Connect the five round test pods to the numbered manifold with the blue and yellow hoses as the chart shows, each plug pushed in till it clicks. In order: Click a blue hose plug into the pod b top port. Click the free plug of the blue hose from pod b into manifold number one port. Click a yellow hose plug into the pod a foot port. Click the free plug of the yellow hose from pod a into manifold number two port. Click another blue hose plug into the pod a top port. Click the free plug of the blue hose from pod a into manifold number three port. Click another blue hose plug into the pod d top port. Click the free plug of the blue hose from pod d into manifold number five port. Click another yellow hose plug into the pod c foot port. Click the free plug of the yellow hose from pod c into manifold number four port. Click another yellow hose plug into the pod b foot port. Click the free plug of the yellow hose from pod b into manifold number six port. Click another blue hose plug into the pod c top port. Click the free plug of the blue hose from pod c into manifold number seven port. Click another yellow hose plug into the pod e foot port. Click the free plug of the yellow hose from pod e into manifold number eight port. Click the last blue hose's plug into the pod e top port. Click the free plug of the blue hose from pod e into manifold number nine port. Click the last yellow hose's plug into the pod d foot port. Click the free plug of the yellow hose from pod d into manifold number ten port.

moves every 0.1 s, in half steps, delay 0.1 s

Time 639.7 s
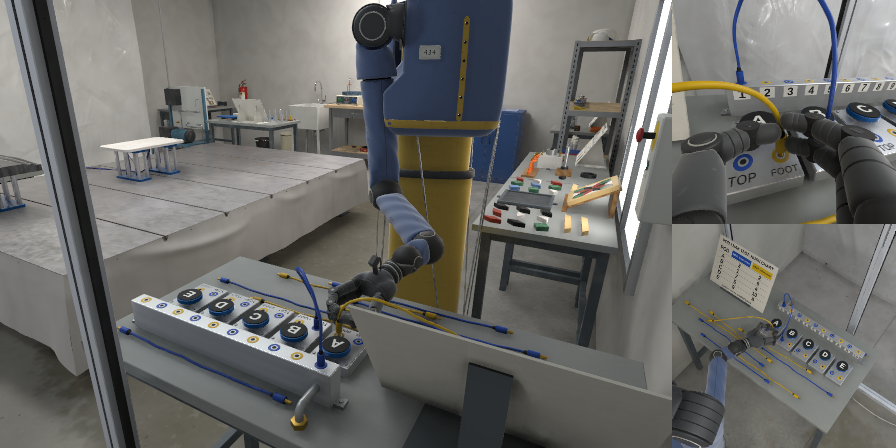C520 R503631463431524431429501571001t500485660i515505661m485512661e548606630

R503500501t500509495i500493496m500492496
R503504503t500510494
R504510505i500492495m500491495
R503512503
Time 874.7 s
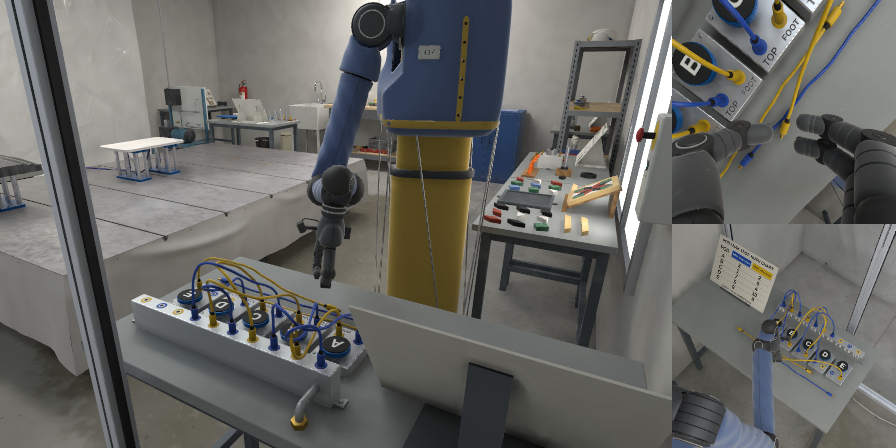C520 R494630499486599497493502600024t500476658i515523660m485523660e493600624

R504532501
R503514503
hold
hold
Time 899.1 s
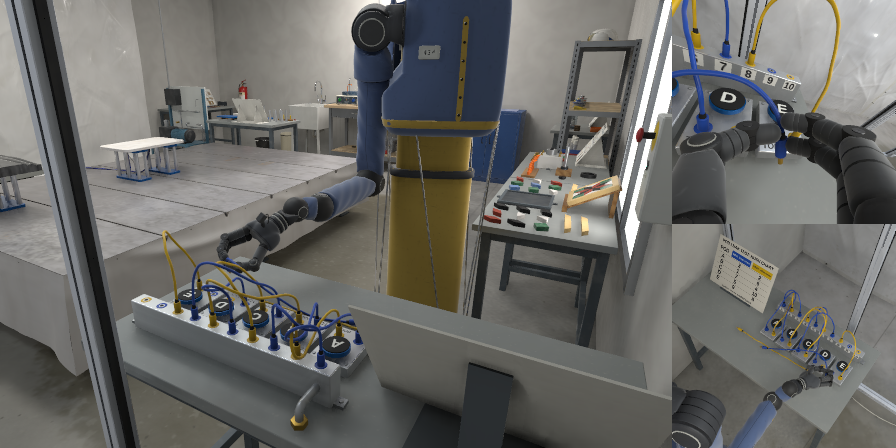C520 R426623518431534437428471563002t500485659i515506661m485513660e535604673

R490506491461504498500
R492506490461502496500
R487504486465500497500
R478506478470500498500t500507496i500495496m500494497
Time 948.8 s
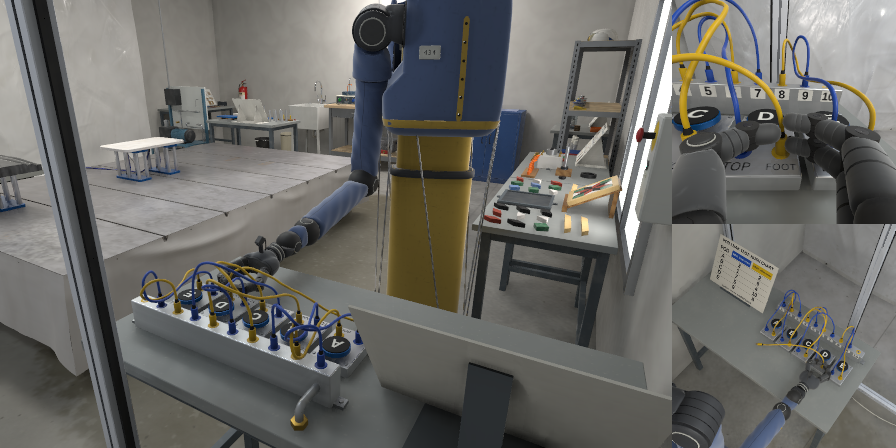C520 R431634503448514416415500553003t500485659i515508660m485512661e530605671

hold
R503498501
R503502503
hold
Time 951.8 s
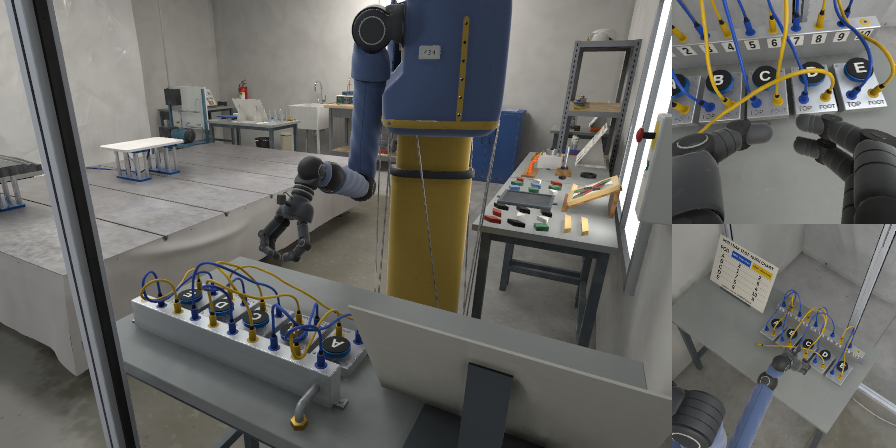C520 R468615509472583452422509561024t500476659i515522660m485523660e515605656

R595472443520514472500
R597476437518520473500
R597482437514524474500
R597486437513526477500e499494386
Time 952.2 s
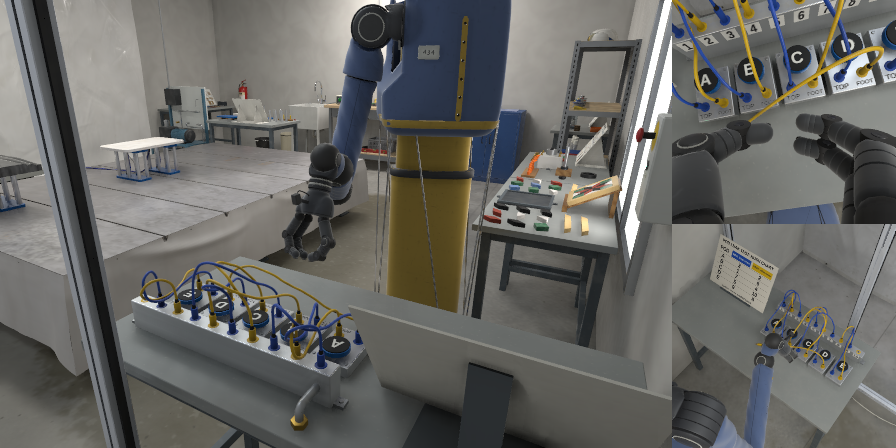C520 R487611498483592466432514572024t500476659i515522660m485523660e501603635

R593492439514530480500e503490391
R584506442516532484500
R573520448514534487500
R560538459513534489500
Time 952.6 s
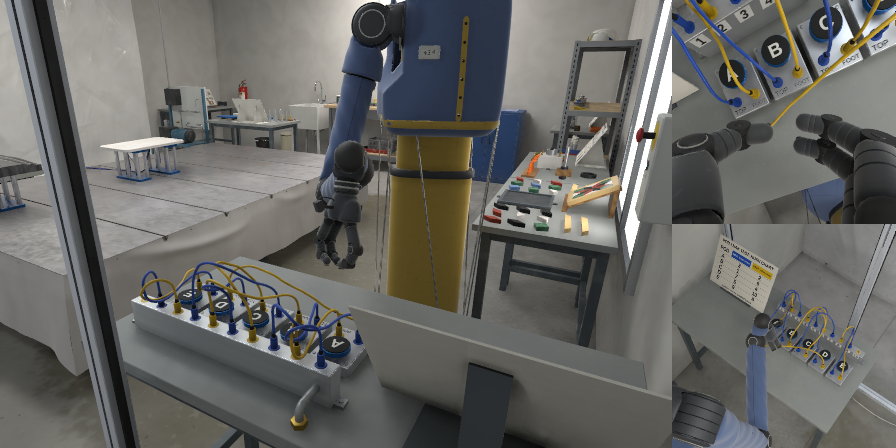C520 R506612486488597479452513587024t500476659i515522660m485523660e499600615

R547550469514536491500
R535558480513536494500
R525560485511536496500
R514562491512534498500
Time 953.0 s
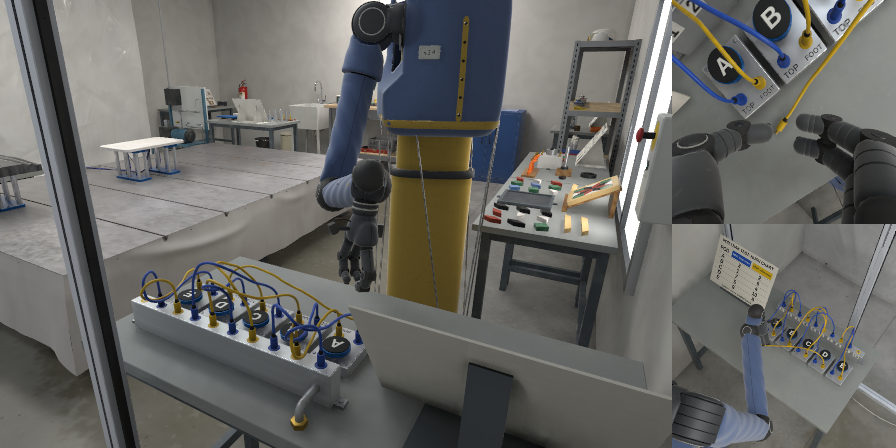C520 R514623481489599491476506597024t500476659i515522660m485523660e501598605

R509558495510530499500
R506544498506518500500
R504528501
R503510501
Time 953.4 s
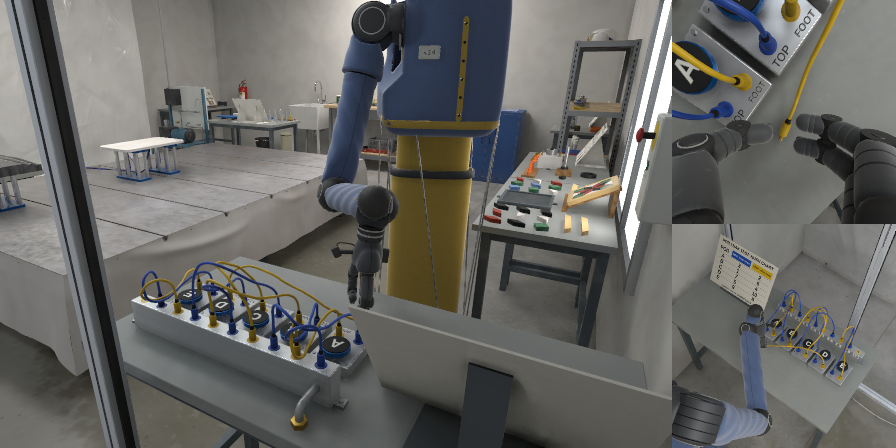C520 R516634479489599500494500600024t500476659i515522660m485523660e502598602

R501502502498500501500
hold
hold
R501516510486508503500
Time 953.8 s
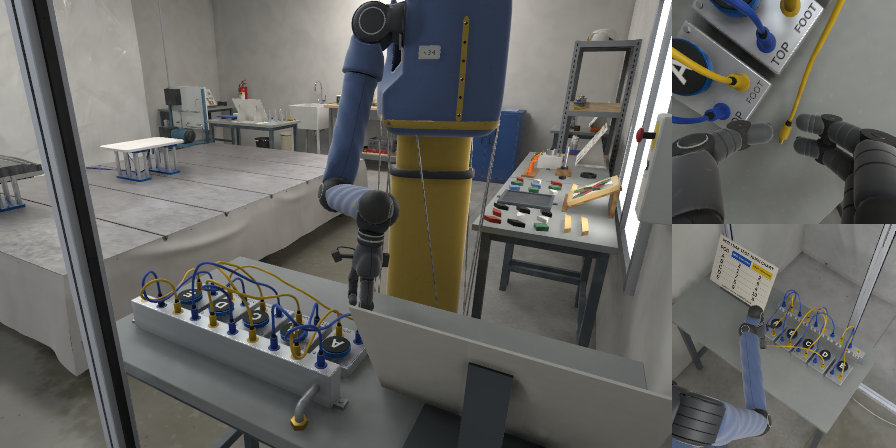C520 R516635479489599499494500600024t500476659i515522660m485523660e503598603

R500534519477514506500
R498542520481510506500e491512547
R498536507e503506520
R499528498e516504505
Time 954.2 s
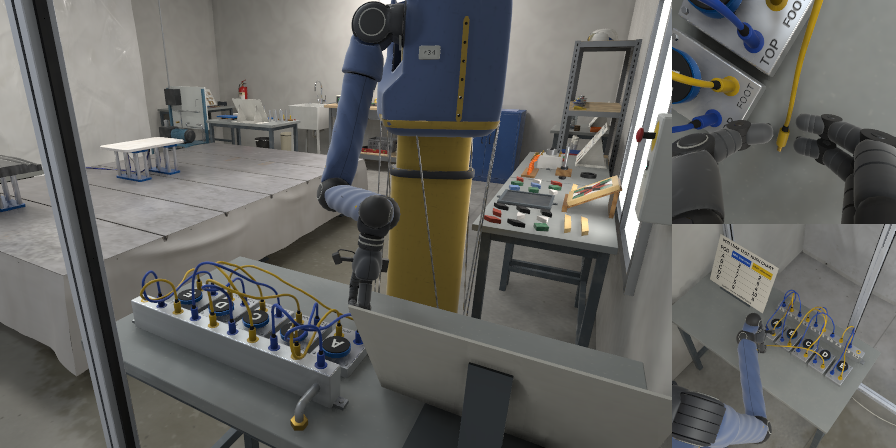C520 R515642482485598489500511599024t500476659i515522660m485523660e501600611

R501520497e518504502
Re509502501
hold
R501498502
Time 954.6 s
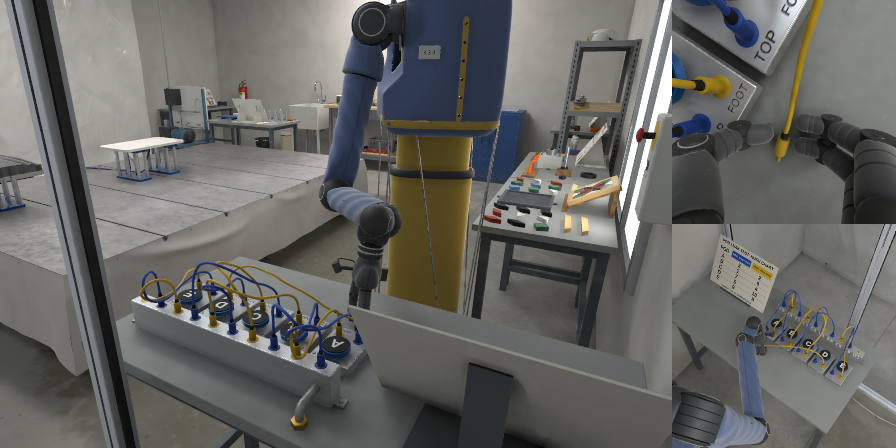C520 R515646481485598489500512599024t500476659i515522660m485523660e503600612

hold
Rt500504500i500496500m500496500
Rt500505500i500495500m500495500
Ri500495500m500495500
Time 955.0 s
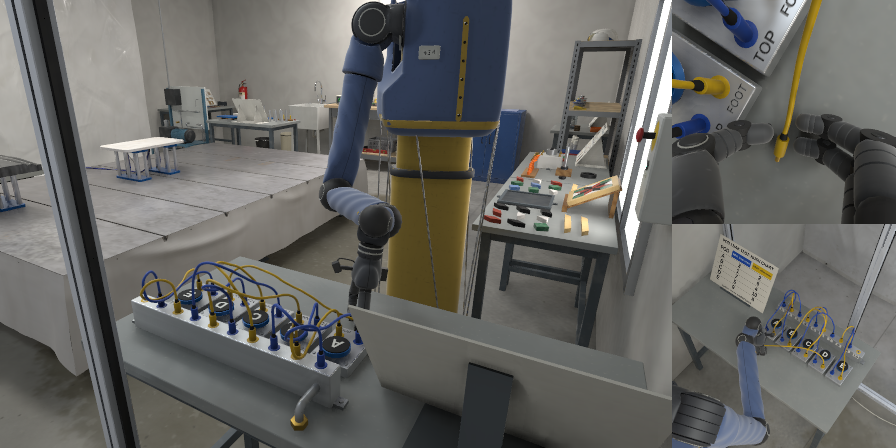C520 R515646481485598489500512599020t500478659i515521660m485521660e503600612

Rt500503500i500495500m500495500
Rt500503500i500495500m500495500
Rt500503500i500495500m500495500
Rt500504500i500495500m500495500
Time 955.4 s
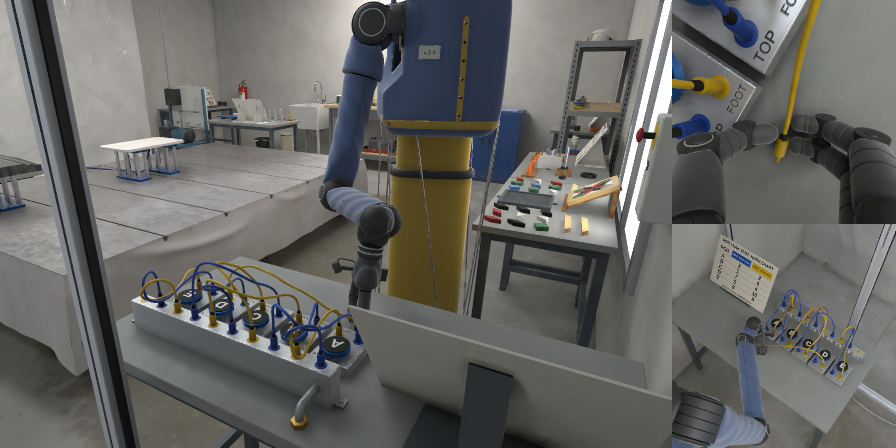C520 R515646481485598489500511599010t500483659i515515660m485515660e503600612

Rt500504500i500495500m500495500
Rt500499500i500495500m500500499
Ri500494499m500501499
Ri500493499
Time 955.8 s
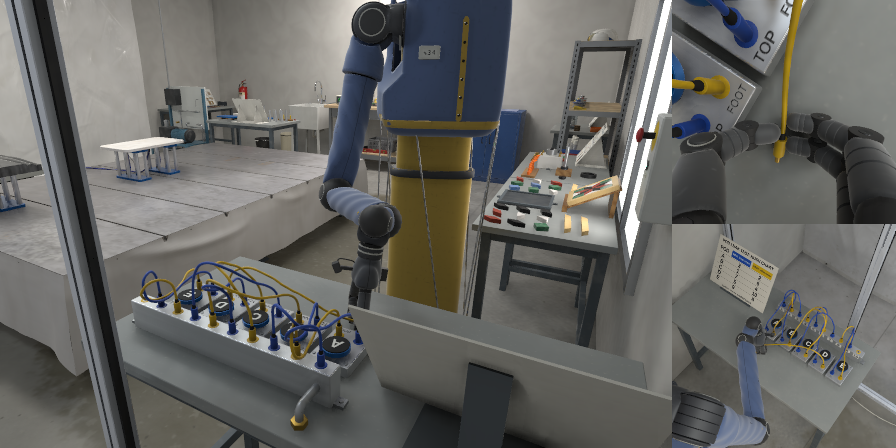C520 R515646481485598489500511599006t500483660i515511661m485513661e503600612

Ri500494499
Rt500502499i500499499m500499500
Rt500506497i500497497m500497498
Rt500509496i500495496m500494498
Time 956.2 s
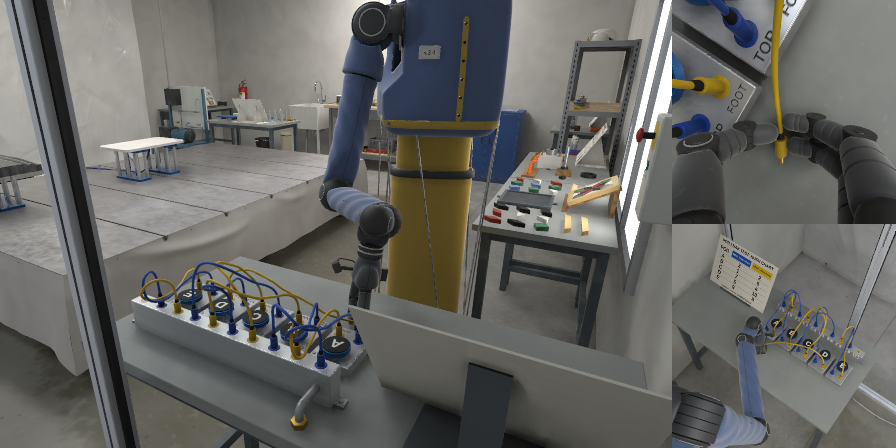C520 R515646481485598489500511599006t500482659i515507661m485514660e503600612

Rt500510495i500493496m500493497
R501494502i500493496
R497482503498498501500m500493497
R493468504497494503500i500493496
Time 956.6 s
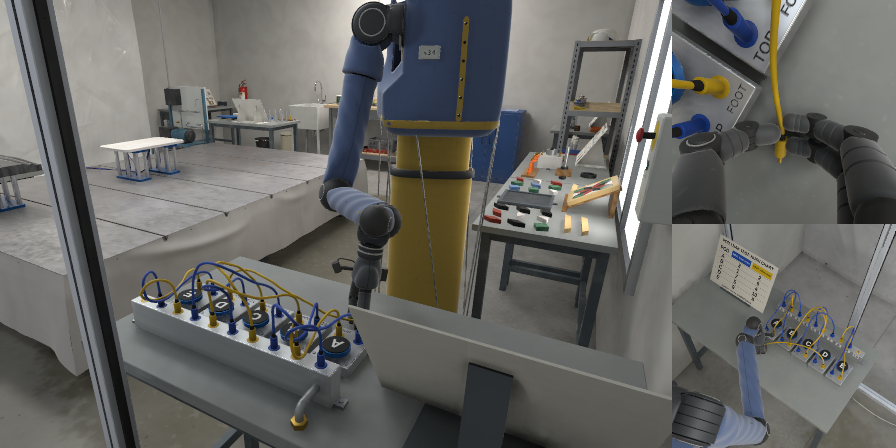C520 R515646481485598489500512599002t500485658i515507660m485513660e502600612

R488454508496484506500
R483444512493474511500
R478440516490468514500t500509496
R476440517490466514500
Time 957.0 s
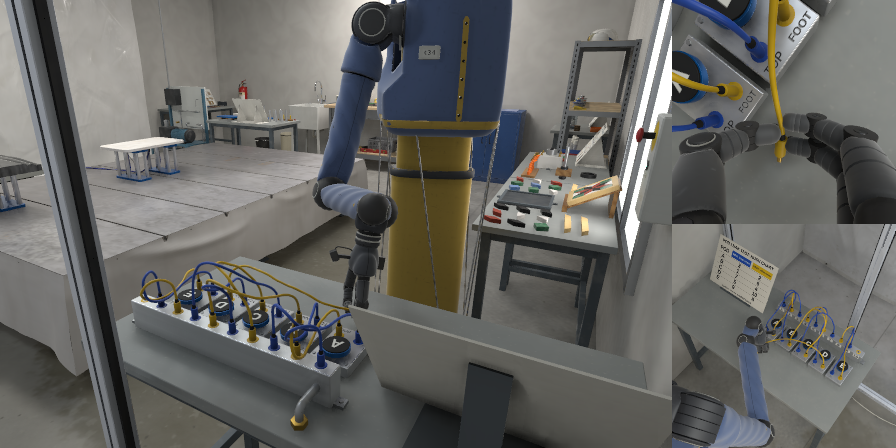C520 R511636483482597482486515598002t500485658i515507660m485512660e493599616

R473440520491466516500
R469442521489468518500i500492496
R465446527489468518500
R458446531489466518500
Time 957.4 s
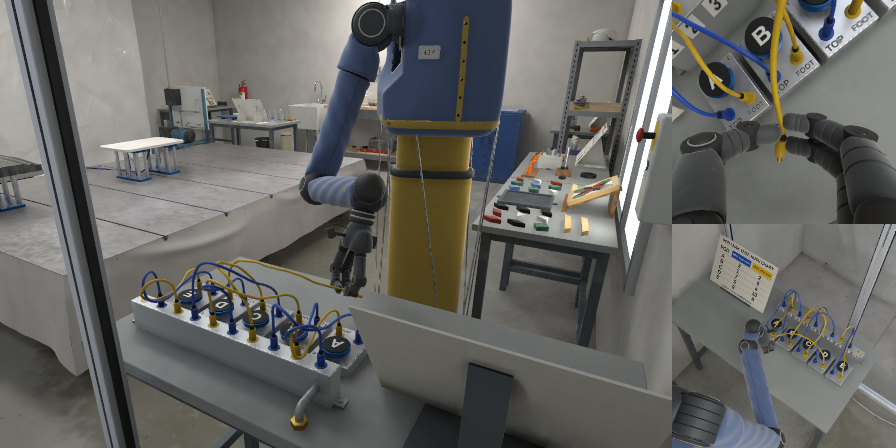C520 R505625486476592470461519590002t500485659i515507660m485513660e481596625

R455448536489468518500m500492496
R451452542488470521500t500509495
R445458548486470522500
R440464552486470522500
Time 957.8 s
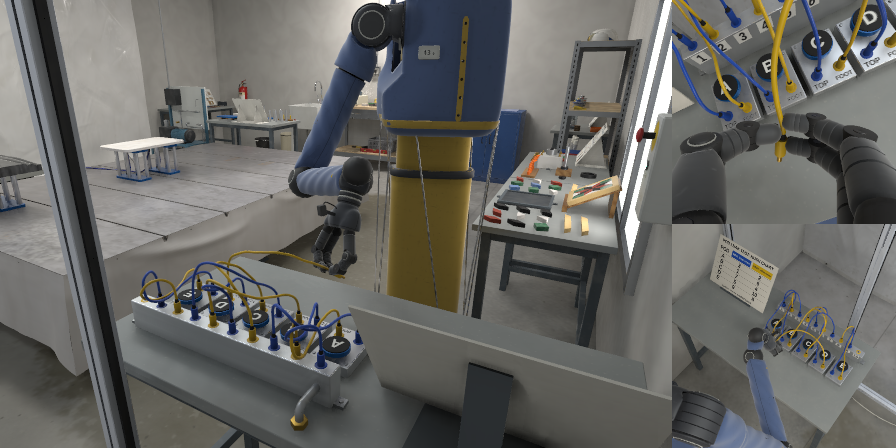C520 R495614494472586457439519577001t500485659i515506660m485512660e472593641

R446472552487474519500
R448476547489478517500
R450480545489480517500e633538600
R451482542490484514500e643532587
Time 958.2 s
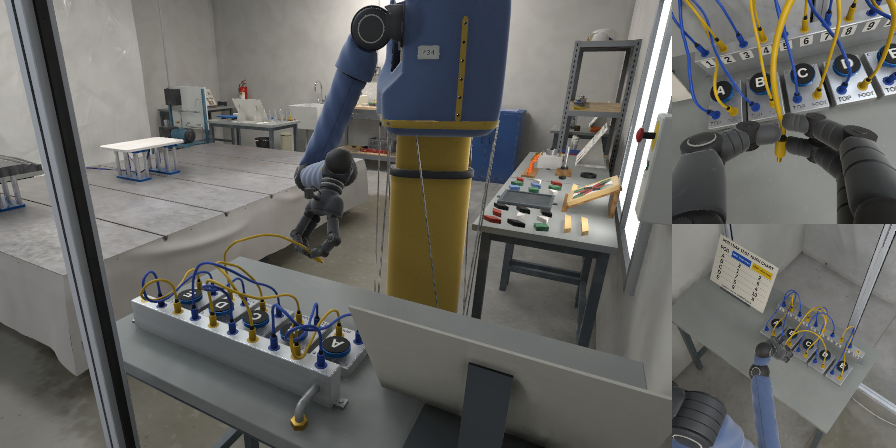C520 R483608503472578445423516562001t500485659i515506660m485512660e492599663

R452482539490486514500e629520564
R450486540489486512500e632518542
R451486542489486510500e597510530
R449482543489486510500e519494538
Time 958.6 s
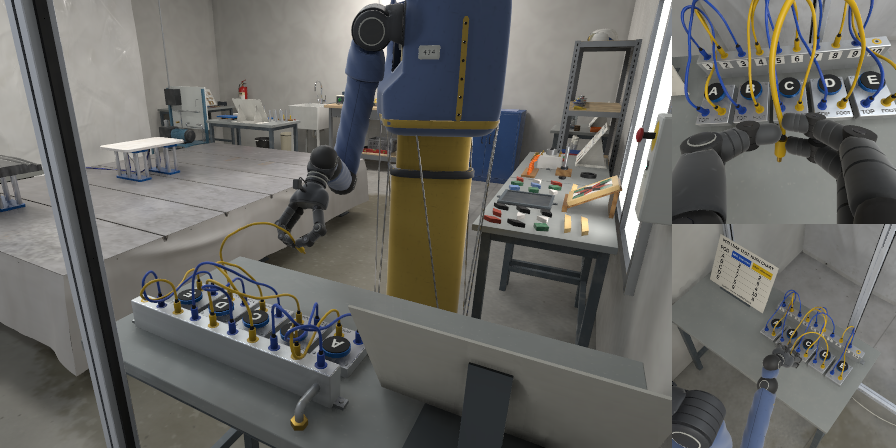C520 R472605511472571436415513552001t500485659i515506660m485512660e516603673

R447482543489484510500e470484548
R440480546488484508500e443476557
R427474552486480509500e425464572
R417470556484478510500e415452584
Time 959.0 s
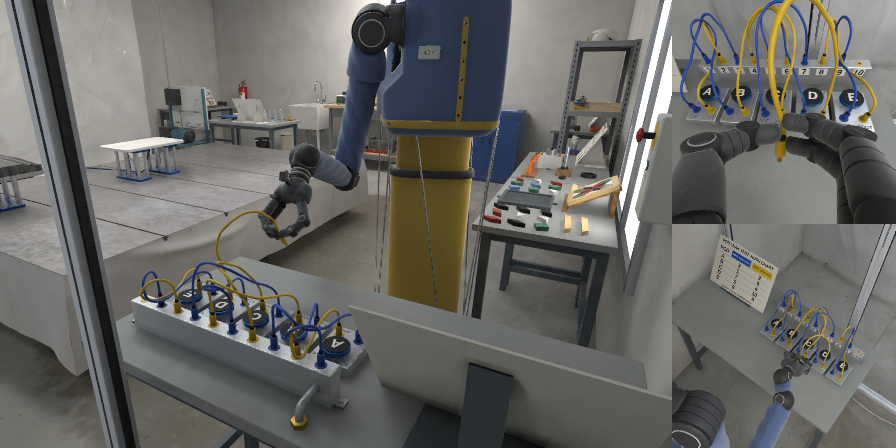C520 R460601519475564427409511541001t500485659i515506660m485512660e507598685

R410468558482478508500e416446588
R405468556481480506500e428448579
R400474547481482506500e441454562
R395480538481484506500e448460545
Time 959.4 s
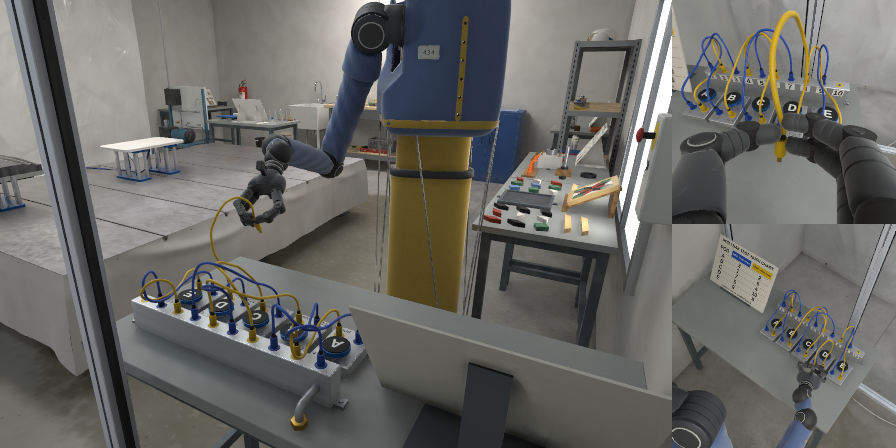C520 R441595530483553417404510526001t500485659i515506660m485512660e492588700

R391490528481486506500
R391498516480486505500
R391506503482488504500
R393514490482490504500
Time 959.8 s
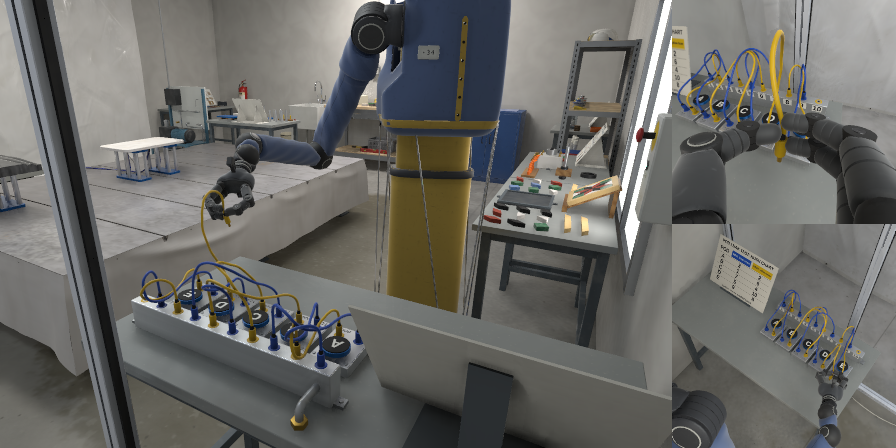C520 R419593535492541409401509513001t500485659i515506660m485512660e481582703

R395522477483492506500
R399528465483492506500
R411530450485494505500
R427530434483496506500
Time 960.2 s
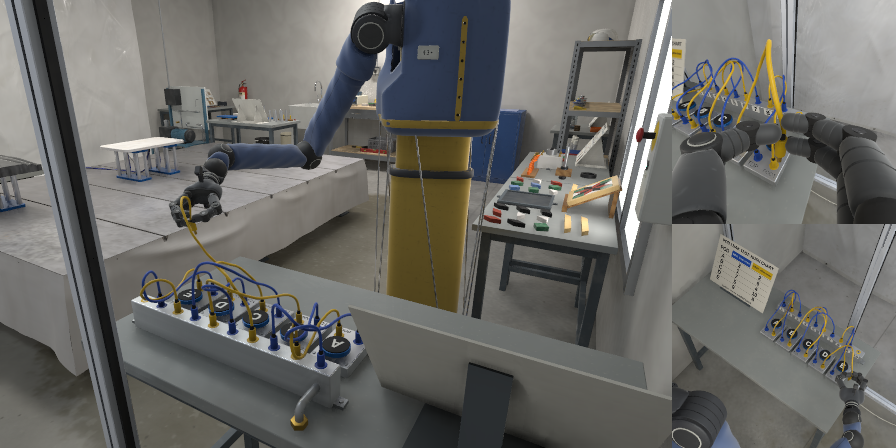C520 R397598529497529404400507505001t500485659i515506660m485512660e470582691

R457530415483498506500
R481532401485500505500
R496530394485500505500
R500530394485502505500
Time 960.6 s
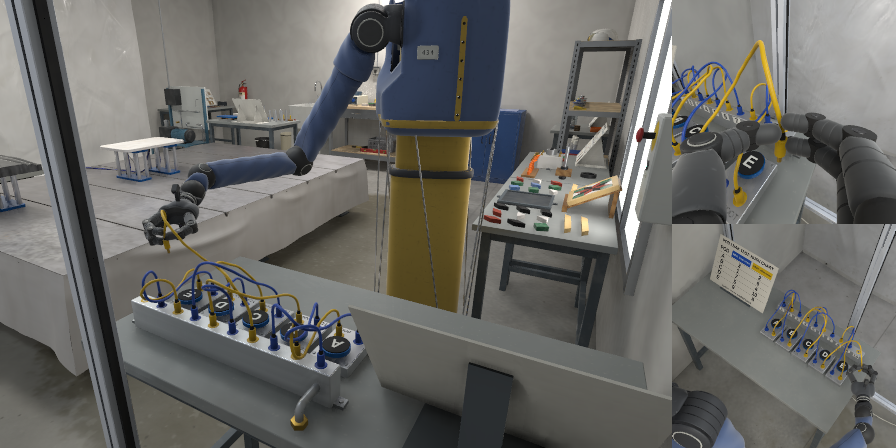C520 R388605510499518402400504502001t500485659i515506660m485512660e466586672

R501530396485502505500
R501528403485502505500
R501522417489502504500
R502516438
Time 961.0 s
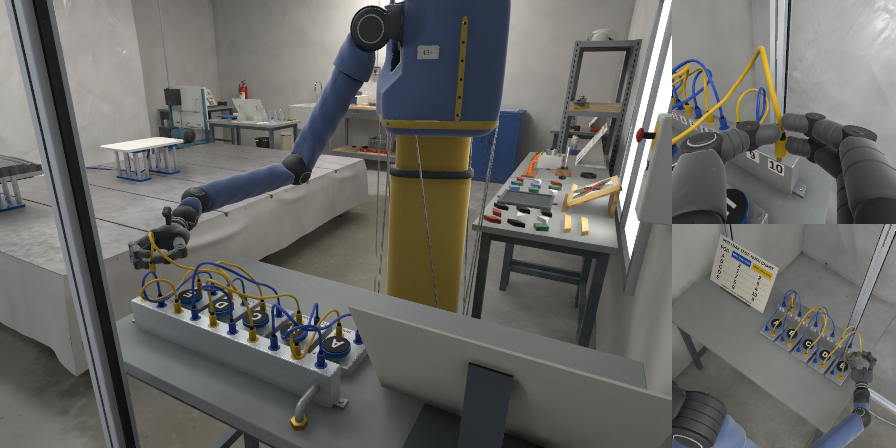C520 R387611489499506400400501501001t500485659i515506660m485512660e465589652

R503510459
R502504476
R503500490
R503496497
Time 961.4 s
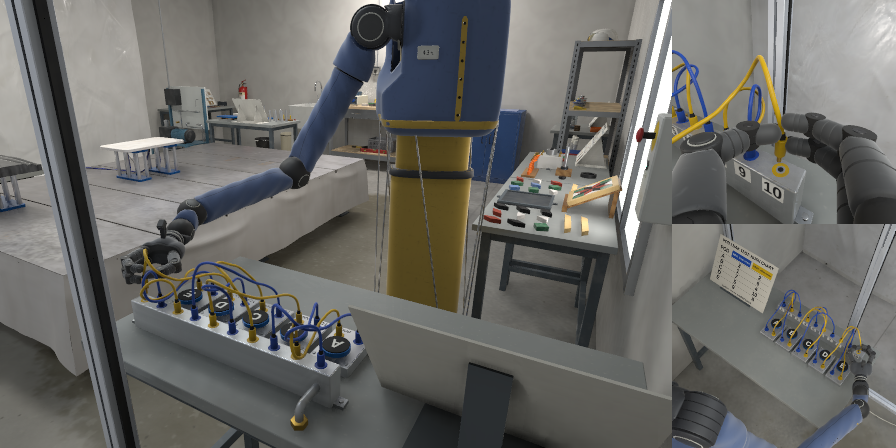C520 R387614481498505400400501502001t500485659i515506660m485512660e465589646

hold
hold
R501498504508500504500
R502500506515500506500
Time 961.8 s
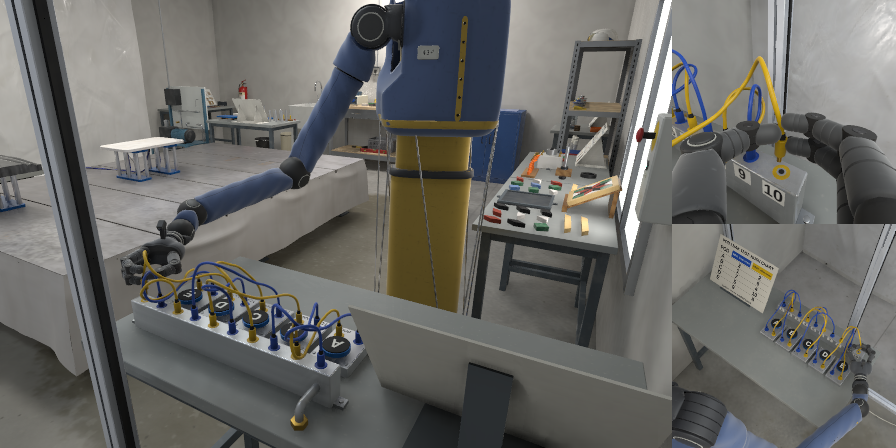C520 R387614481498506400400501502001t500485659i515505660m485512660e465589647

R500500506517498507500
R500502506516498505500e470482512
R501504502511500502500
R503504497
